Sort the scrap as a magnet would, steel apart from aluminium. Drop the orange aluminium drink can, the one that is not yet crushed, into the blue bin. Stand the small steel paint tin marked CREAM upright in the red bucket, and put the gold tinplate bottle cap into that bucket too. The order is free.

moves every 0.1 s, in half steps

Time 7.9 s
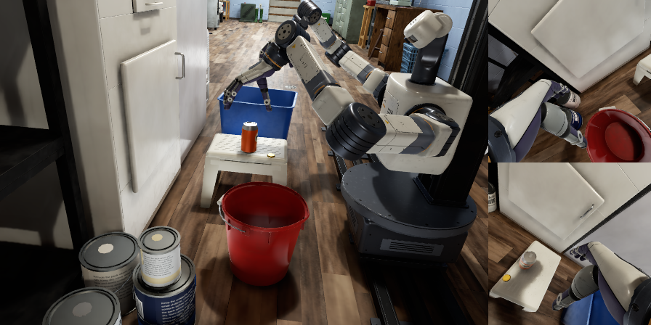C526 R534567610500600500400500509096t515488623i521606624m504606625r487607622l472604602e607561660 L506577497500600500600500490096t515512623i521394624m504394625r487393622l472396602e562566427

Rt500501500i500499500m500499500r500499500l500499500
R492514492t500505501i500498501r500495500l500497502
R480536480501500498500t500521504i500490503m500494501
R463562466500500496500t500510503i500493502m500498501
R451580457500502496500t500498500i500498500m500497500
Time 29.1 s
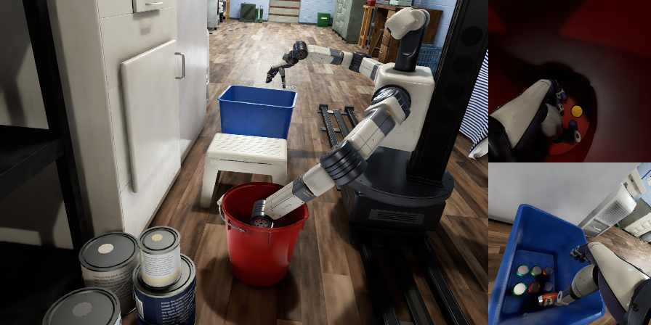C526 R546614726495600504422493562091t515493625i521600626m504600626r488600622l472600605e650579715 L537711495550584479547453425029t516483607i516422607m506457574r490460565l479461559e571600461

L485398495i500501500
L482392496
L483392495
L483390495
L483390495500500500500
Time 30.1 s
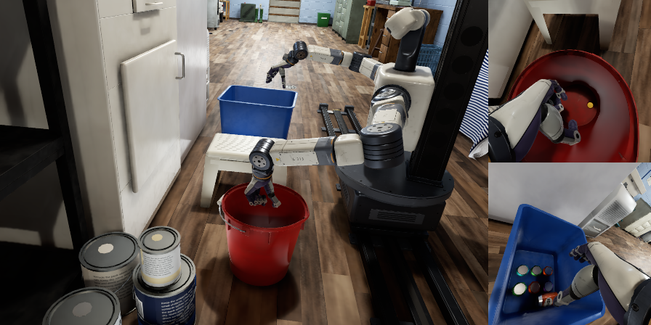C526 R546614726495600504422493562091t515493625i521600626m504600626r488600622l472600605e650579715 L528658493541589479554458427029t516483607i516423607m506456574r490460566l478461560e589581449

L483392495495488526500e547488482
L483396495496488524500e541494485
L485410494497490521500
L489430495497494516500
L495454498498496510500
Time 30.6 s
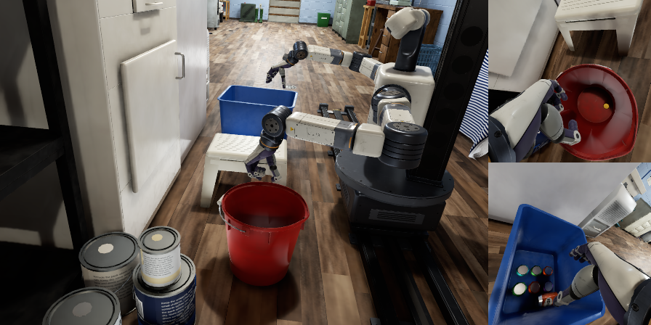C526 R546614726495600504422493562091t515493625i521600626m504600626r488600622l472600605e650579715 L524634491525595479568468434029t516483607i516423607m506456574r490460566l478461560e599579445

L497478501499498506500
hold
L498500499500500500500
hold
L500502500
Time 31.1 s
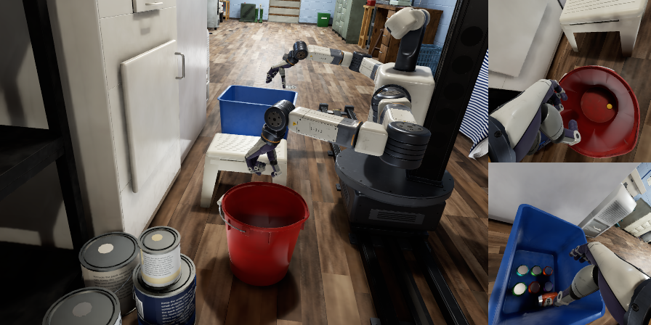C526 R546614726495600504422493562091t515493625i521600626m504600626r488600622l472600605e650579715 L523631491522595479569469435029t516483607i516423607m506456574r490460566l478461560e599579445

hold
hold
hold
L500502500
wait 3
Lt500501501i500497501m500500501
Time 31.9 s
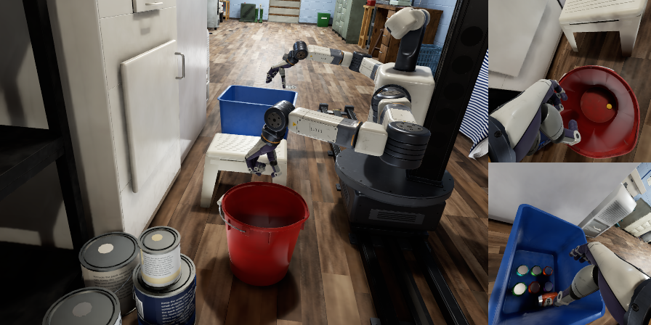C526 R546614726495600504422493562091t515493625i521600626m504600626r488600622l472600605e650579715 L524632491523595479569469435029t516483607i516423607m506456574r490460566l478461560e599579445

Lt501510509i499486506m499496513r500501505l501500501
Lt502525513i501466506m498475534r498491529l501500515
Lt501540507i504457500m498435538r495455548l497479541
Lt498543492i506463494m499421521r495421537l490439540
Li504479493m500440503r497420511l489416509
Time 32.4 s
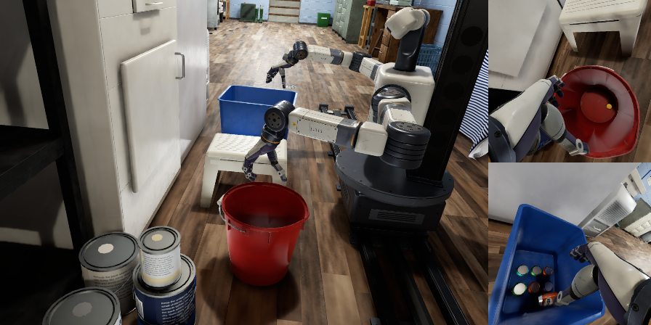C526 R546614726495600504422493562091t515493625i521600626m504600626r488600622l472600605e650579715 L524632491523595479569469435096t516525615i520375610m504389615r484405617l473426606e599579445

Li502491496m500472494r502454494l491435487
Lm500489495r503483493l499471483
Lt500502497r502491495l502492492
Lt500501499r501493496l502496496 B499504500
Ll501496496 B496512500
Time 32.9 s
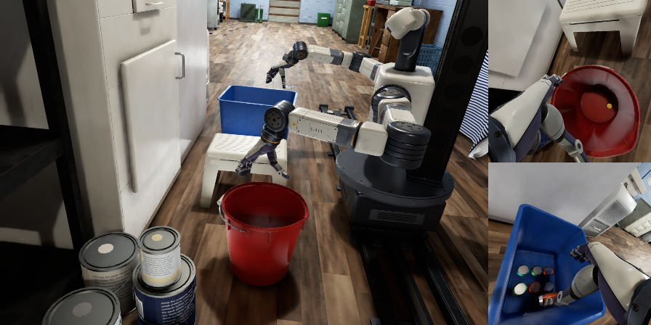C526 R546615725495600504422493562091t515493625i521600626m504600626r488600622l472600605e650579715 L523632490522595479569469435096t515536607i521370607m504370608r487370605l470376585e599579445

B492524500
Ll500499499 B489537500
B486548500
B483555500
B482559500
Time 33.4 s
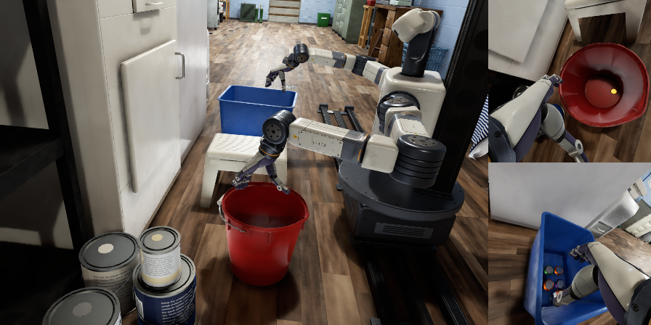C526 R543614701495600504422493562091t515493625i521600626m504600626r488600622l472600605e648579694 L521632466522595479569469435096t515536607i521370607m504370608r487369604l469375583e597579423

L500500500 B482560500
B482558499
B483554499
B486547500
B489537500
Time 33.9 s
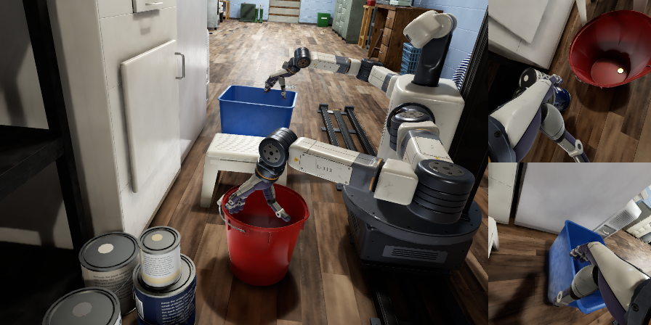C526 R540614671495600505422493562091t515493625i521600626m504600626r488600622l472600605e645579662 L518632436523595479569469435096t515536607i521370607m504370608r487369604l469375583e594579392

B493525500
B497512500
hold
hold
hold
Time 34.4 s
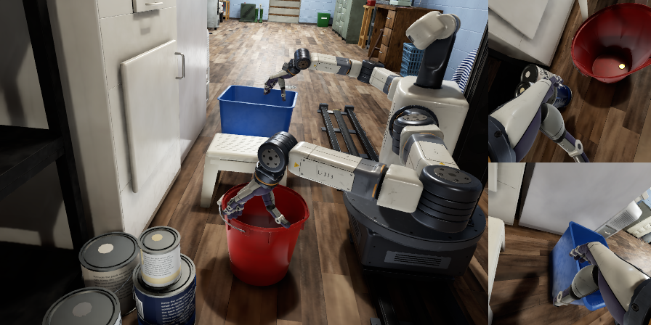C526 R540614666495600505422493562091t515493625i521600626m504600626r488600622l472600605e644579656 L518632432522595479569469435096t515536607i521370607m504370608r487369604l469375583e593579385

hold
hold
L475498498501494503500t500498502i500501501r500504503l501503504
L447496496504488506500t500497502i500503502m500501501
L417492494505482509500t500497503i500504503m500503503r500503503
L401490491506478511500t500498501i500502501m500501501
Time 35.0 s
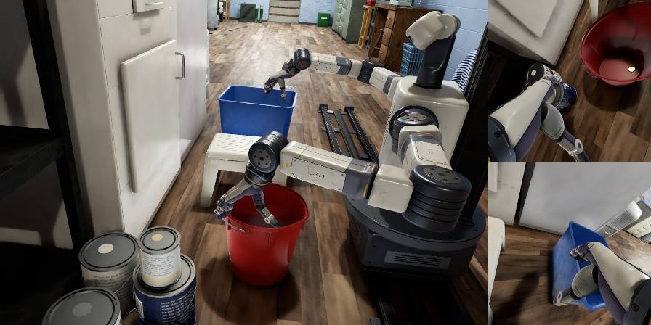C526 R540614666495600505422493562091t515493625i521600626m504600626r488600622l472600605e644579656 L509631431521596482574473439096t515534608i521373609m504371609r487373607l470378587e588580387

L390490491506476511500t500499501i500501501m500502502
L388492490508474512500t500499501i500501501m500501500
L388490492507474514500m500502501
L388490490505474513500t500498501
L388490492505476513500t500501500
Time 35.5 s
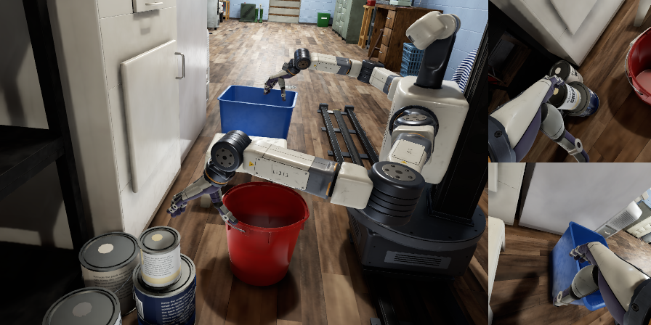C526 R540614666495600505422493562091t515493625i521600626m504600626r488600622l472600605e644579655 L481629429514599492588484456096t515532610i521374610m504373611r487373608l470378587e572583394

L390492491505476513500t500501500
L394500493505476513500
L405512493505478513500e443504545
L433528494504486511500
L465536495502492505500
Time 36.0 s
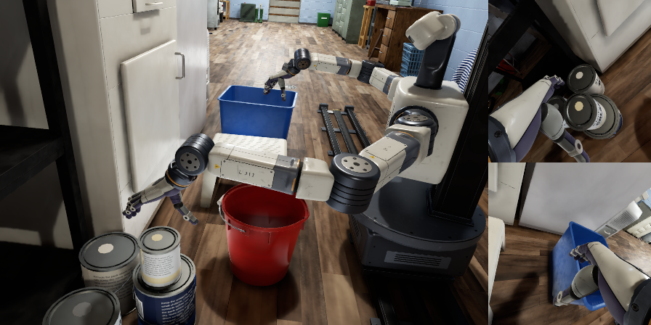C526 R540615666495600505422493562091t515493625i521600626m504600626r488600622l472600605e644579655 L457630428506600499596494472096t515533610i521375611m504374611r487373608l470378587e557585406

L490530498
hold
hold
hold
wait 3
L499498502
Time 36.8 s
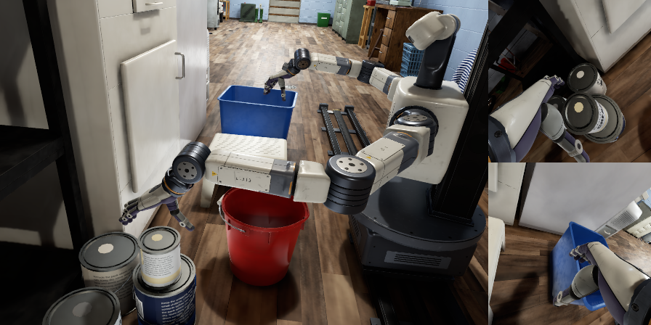C526 R540614666495600504422493562091t515493625i521600626m504600626r488600622l472600605e644579655 L455634427505600499596495473096t515533610i521375611m504374611r487373608l470378587e556586406

hold
hold
hold
L498520504t500496503i500504504m500504504r500505504l501505505
L496540505t500494504
L497558503i500505504m500504504r500505504
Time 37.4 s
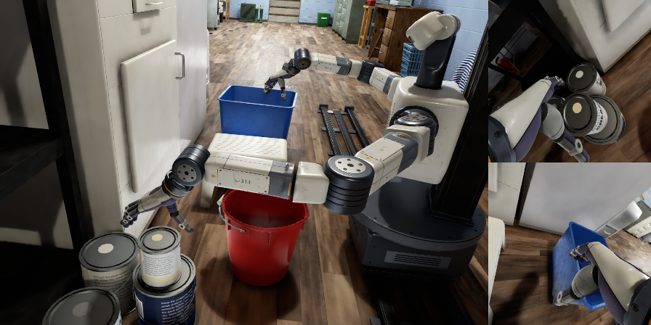C526 R540614666495600504422493562091t515493625i521600626m504600626r488600622l472600605e644579655 L455637428505600499596495473096t515530612i521377613m504376614r487376611l471382591e556587407

L498560499i500505503m500505504r500504503l501502502
L500554500
L499544502t500499501
L499524502t500498501
L500510500t500501499m500501500
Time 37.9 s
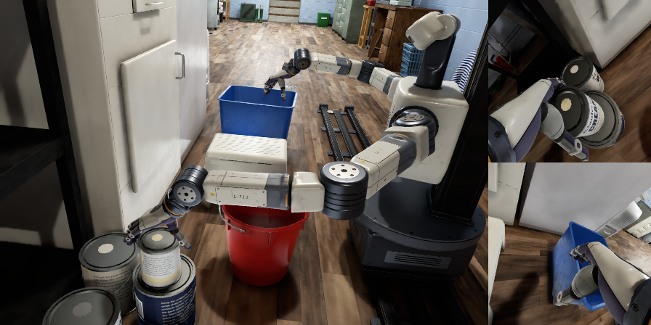C526 R540614666495600504422493562091t515493625i521600626m504600626r488600622l472600605e644579655 L455649428505600499596495473096t515526615i521382616m504381618r487380614l472384593e555591408

Lt500497501i500503501m500502500
Lt500499500i501500500m500500499
Lt500499501i500499500m500499500
Lt500497502i500502502m500503503r500505503l500504504
Lt500496503
Li500505504m500505504r500505503l500504504
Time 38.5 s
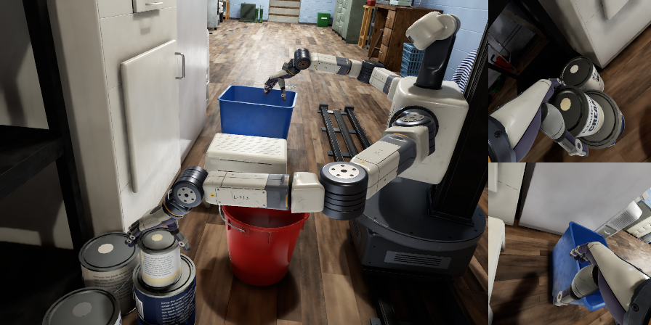C526 R540614666495600504422493562091t515493625i521600626m504600626r488600622l472600605e644579655 L455649428505600499596495473096t515522617i521385618m504385620r488384616l472387596e555591408

Lt500497502i500504503m500505503r500504503l500505504
Lt500498501i500505503m500505503r500504503
Lt500498501i500503501m500506503r500504503l500509506
Lt500498502m500505503r500505503
Lt500498502m500505502r500505502l500506504
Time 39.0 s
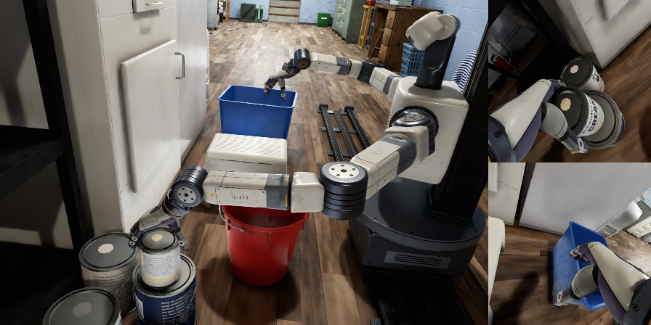C526 R540614666495600504422493562091t515493625i521600626m504600626r488600622l472600605e644579655 L455649428505600499596495473096t515519620i521387620m504392625r488391620l472397603e555591408

Lt500495503m500505501r500506502l500503502
Lt500491503i500501500m500501500r500505501l500503502
Lt500494502r500506500l500504502
Lt500481505i500509503m500506501r500501500l500498499
Lt500466505i499519506m500514502r500505501
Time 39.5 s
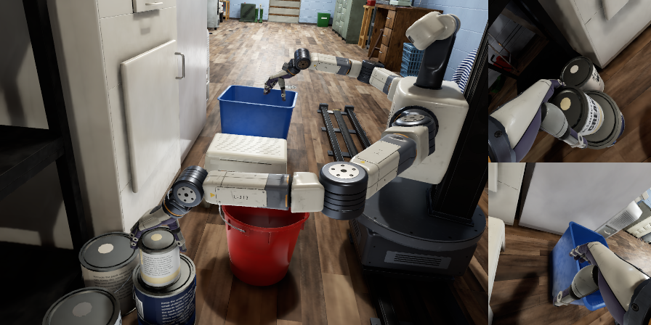C526 R540614666495600504422493562091t515493625i521600626m504600626r488600622l472600605e644579655 L455649428505600499596495473096t515512623i521388620m504392625r487395621l472400604e555591408

Lt501452502i499526506m500519502r500503501
Lr501508502
Lm500520502
Lt500458500m501520501r501509502
Lr501509502
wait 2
L503500499
L503498499
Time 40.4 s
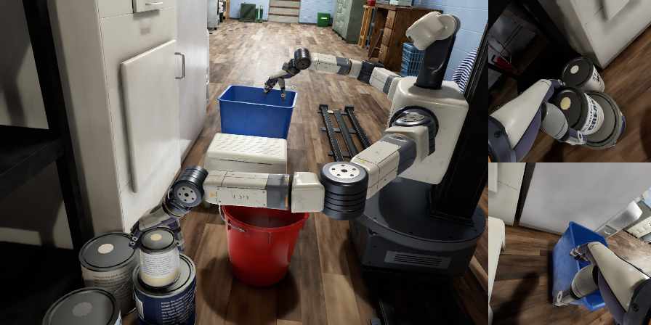C526 R540614666495600504422493562091t515493625i521600626m504600626r488600622l472600605e644579655 L455649428505600499596495473096t516508623i522390621m504392625r487396622l472397603e555591408

L501494498t499458501m501520501r502509502
L500490500
L497484501500500500500
L499480502
L497476501
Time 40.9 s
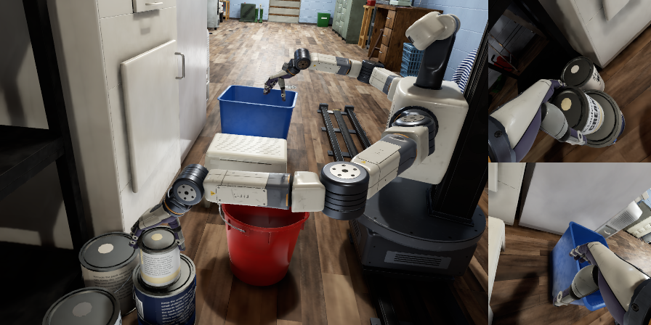C526 R540614666495600505422493562091t515493625i521600626m504600626r488600622l472600605e644579655 L455648428505600499596494473096t516509623i522392622m504393625r487397622l472397603e556590407

L499470502t498457501
L499466502
L500464500
L500472500
hold
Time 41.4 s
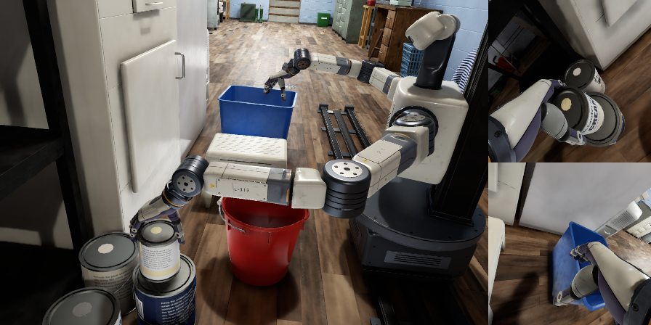C526 R540614666495600505422493562091t515493625i521600626m504600626r488600622l472600605e644579655 L455643428505600499596495473096t515509623i522392622m504393625r487397622l472397603e556589407

hold
L500492500
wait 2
Lt498458501i497521504m500520501r503508501
L500490500
hold
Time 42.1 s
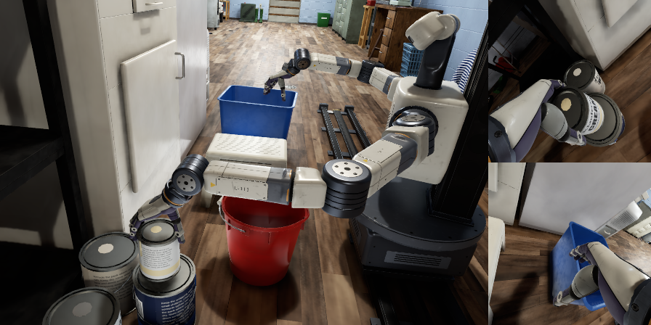C526 R540614666495600505422493562091t515493625i521600626m504600626r488600622l472600605e644579655 L455642428505600499596495473096t514509623i521393622m504393625r487397622l472397603e556589407

hold
hold
L512474512499504502500
L526456525499506502500
L541438540500510500500
L553434549500514500500
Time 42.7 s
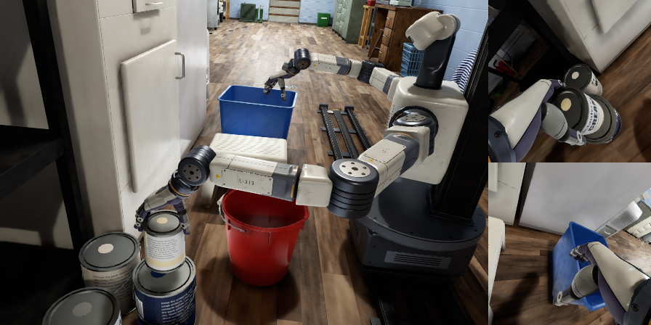C526 R540614666495600505422493562091t515493625i521600626m504600626r488600622l472600605e644579655 L459636432505600498595495469096t514509623i521393622m504393625r487397622l472397603e559587404

L562436558500516500500
L567442562500518500500t500459501m501520501r502509501
L570452568500518500500
L571462571500520500500
L573474572500520500500
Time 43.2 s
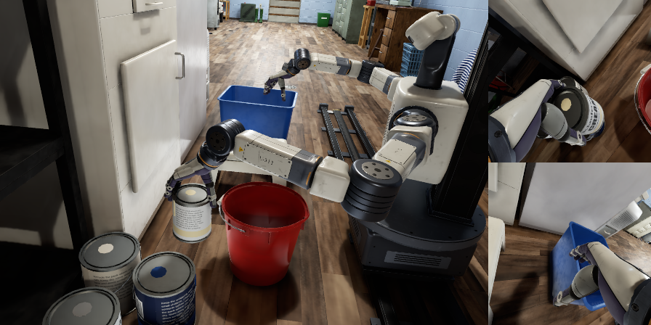C526 R540614666495600504422493562091t515493625i521600626m504600626r488600622l472600605e644579655 L476624448504600497589495455096t514509623i521393622m504393625r487397622l472397603e566584398

L573482573501520498500
L576492575501520498500
L576494575501520498500e511494490
L575496572500520500500e510494491
L574494574500520500500e503496497
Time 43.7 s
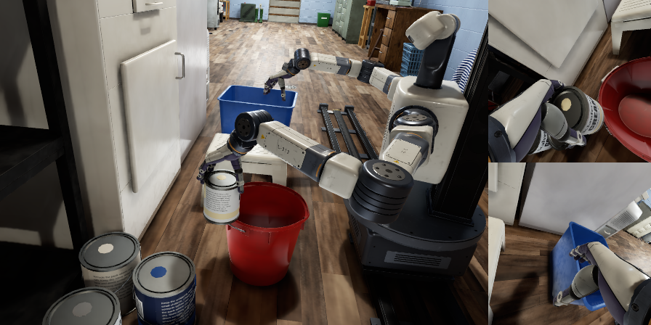C526 R540614666495600505422493562091t515493625i521600626m504600626r488600622l472600605e644578655 L494623466504600496580495441096t514509623i521393622m504393625r487397622l472397603e570583396

L575496572500520500500e500500500
L575496572502520501500e494500504
L573504572500520500500e489502506
L571516573500520500500e483502510
L565536566501518498500
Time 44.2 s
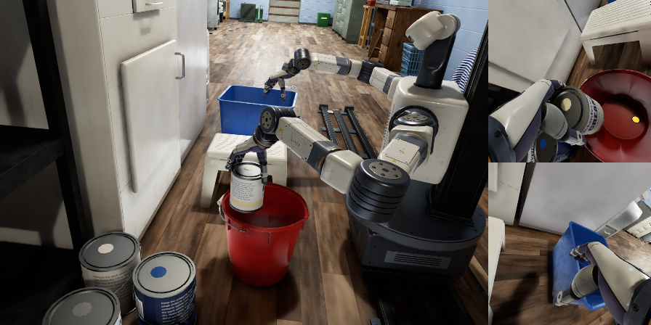C526 R540615666495600505422493562091t515493625i521600626m504600626r488600622l472600605e644579655 L512625484503600496569495428096t514509623i521393622m504393625r487397622l472397603e568583397

L556554557503514499500t499460501i497520504m501521501r503510502
L541576542500510500500
L526588529500508500500
L511596514
L504598506
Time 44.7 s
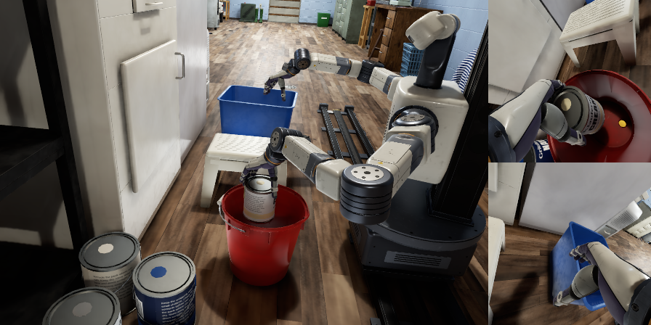C526 R540614666495600505422493562091t515493625i521600626m504600626r488600622l472600605e644579655 L521645494504600496562494422096t515509623i521393622m504393625r487397622l472397603e564588400

L499598502
L499598502
L497598501
L497598501e485532520
L497596501t498461501r503509501e484532521
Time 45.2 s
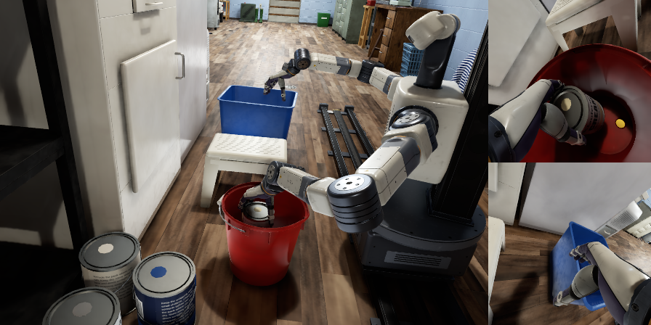C526 R540614666495600505422493562091t515493625i521600626m504600626r488600622l472600605e644579655 L521671494504600496562494422096t515509623i521393622m504393625r487397622l472397603e561596403

L499592502e484530521
L497578501
L497564501
L500544500
L500530500
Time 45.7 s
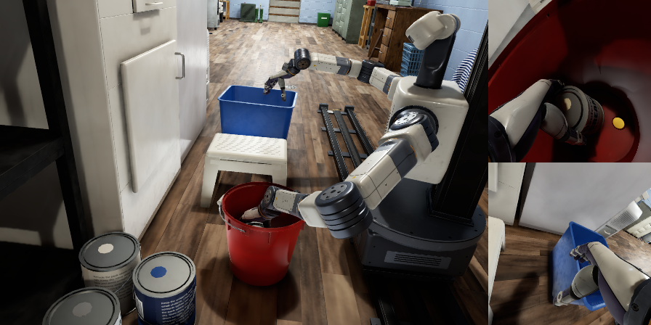C526 R540614666495600505422493562091t515493625i521600626m504600626r488600622l472600605e644579655 L521691495504600496562494422096t515509623i521393622m504393625r487397622l472397603e558603408

L500520500
L500516500
L500508500
hold
hold
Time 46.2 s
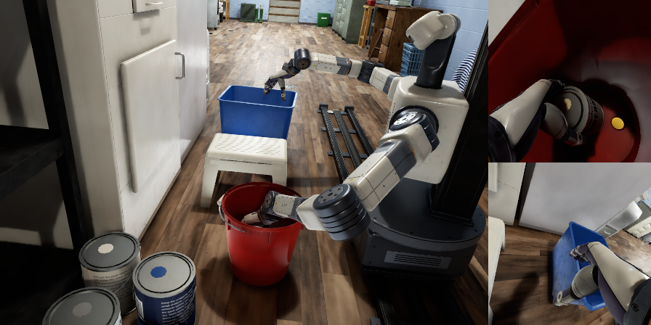C526 R540614666495600504422493562091t515493625i521600626m504600626r488600622l472600605e644579655 L521695495503600496563494422096t515508623i521394622m504394626r487398622l472397603e558605409

L501506498t498481503i499509503m501510502r501505501
Lt500499500i500501500m500501500r500501500
Lt500501500i500498499m500498499r500498500l500498499
Lt500502500i499497497m500496497r500496499l500496498
Lt500508498i499489493m500491494r501492497l501495497
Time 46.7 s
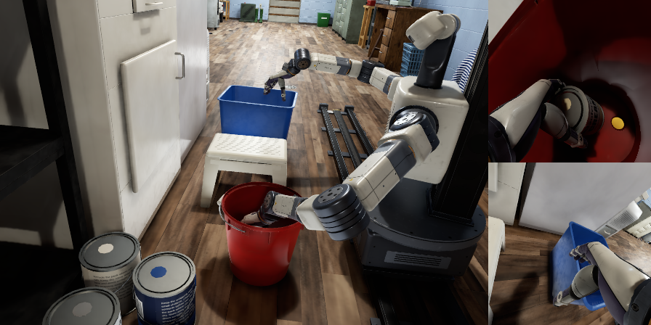C526 R540614666495600504422493562091t515493625i521600626m504600626r488600622l472600605e644579655 L521695495503600495563494422096t515514622i521390620m504391624r487395622l472395602e558606410

Lt500511494i500485490m500491494r501490495l501496497
Lt500509494i500489494m500497498r500493496l500496497
Lt500505495i500498500l499496497
L501488498t500500499i500505505
L501464498t501497501i500508507
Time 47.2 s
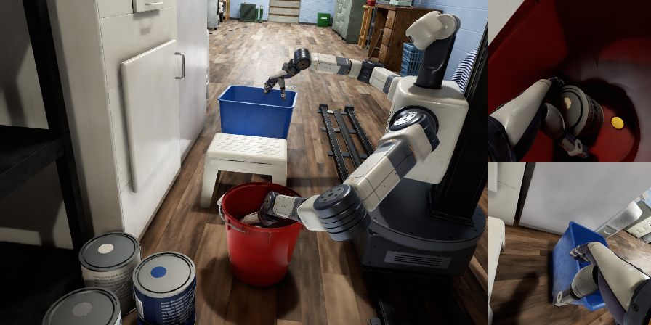C526 R540614666495600504422493562091t515493625i521600626m504600626r488600622l472600605e644579655 L521694495503600496563495422096t515523617i521381616m504386621r487386617l472390598e558605409

L500440500t500496502i500507505
L500428500t501497501
L503416497t499498501
L506402496
L508392497
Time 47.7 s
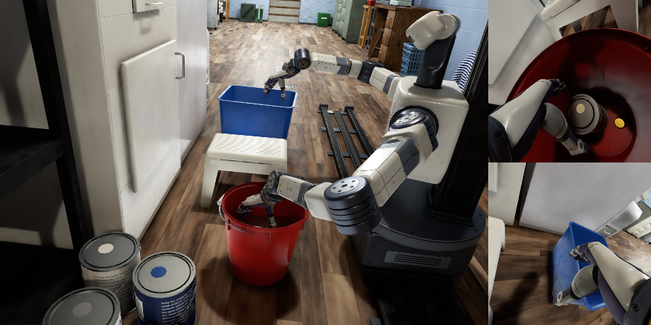C526 R540614666495600504422493562091t515493625i521600626m504600626r488600622l472600605e644579655 L522674494503600496563495422096t515520619i521387620m504386621r487386617l472389598e561597404

L509388495
L509388495t500507497i500491494m500491494r500490494l500491492
L507388494t501509495
L506388496
L503392497t498504497
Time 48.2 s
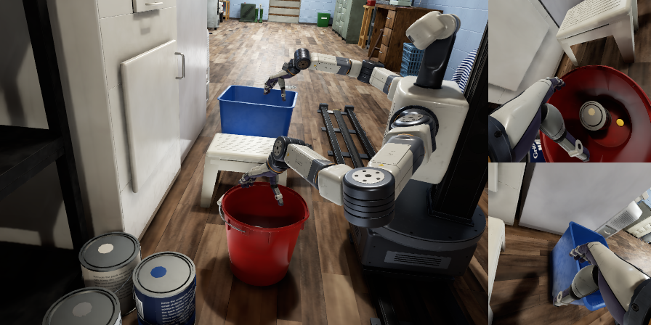C526 R540614666495600504422493562091t515493625i521600626m504600626r488600622l472600605e644579655 L523646493503600496563495422096t516528614i521378614m504378615r487377611l471381590e566588399

L502406501t499502498
L500426500
L500452500
hold
hold
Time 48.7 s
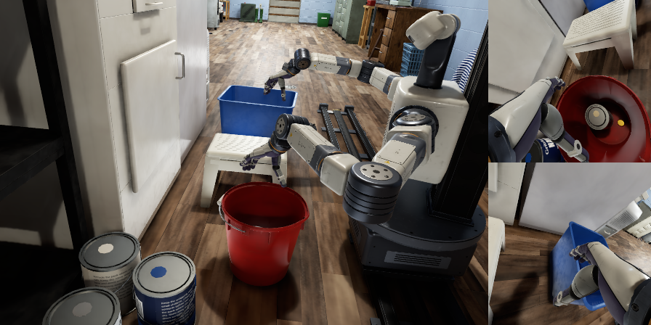C526 R540614666495600504422493562091t515493625i521600626m504600626r488600622l472600605e644579655 L524632493503600496562495422096t515529613i521378614m504377615r487376611l471380590e566585398

hold
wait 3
L498502499
hold
L500502500
hold
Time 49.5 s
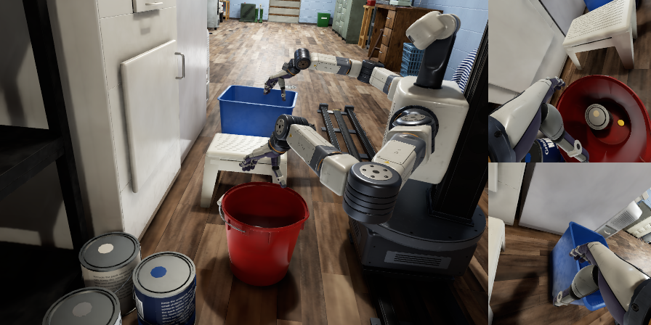C526 R540614666495600504422493562091t515493625i521600626m504600626r488600622l472600605e644579655 L524633493503600496563495422096t515529613i521378614m504377615r487376611l471380590e566585398

hold
hold
hold
hold
hold
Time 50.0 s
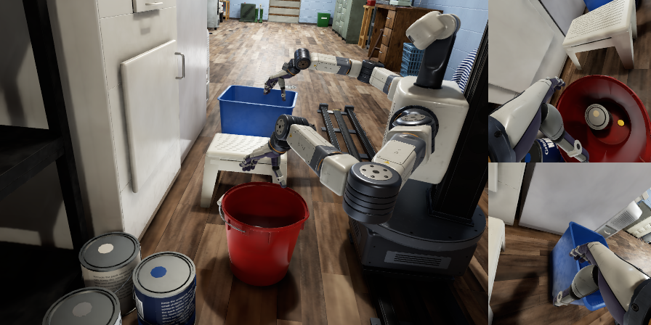C526 R540614666495600504422493562091t515493625i521600626m504600626r488600622l472600605e644579655 L524633493503600496562495422096t515529613i521378614m504377615r487376611l471380590e566586398

done
